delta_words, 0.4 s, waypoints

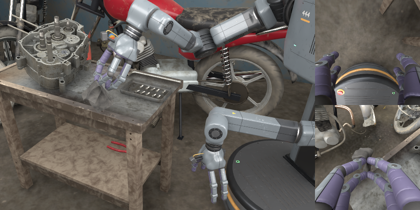R -172 457 896, -50 82 -27, -47 0 88, 0, tips 22 -9 177, 22 7 175, -22 5 176, -22 -7 175. L 220 873 857, 0 100 0, -33 0 94, 151, tips 22 88 176, 22 -88 176, -22 -88 176, -22 88 176. Camera 1248, 1 52 86, 100 -2 0

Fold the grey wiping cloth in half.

R right 1 down 17 near 43 cw 11 open 1t500527486i500467481m500468481r500532481 L right 0
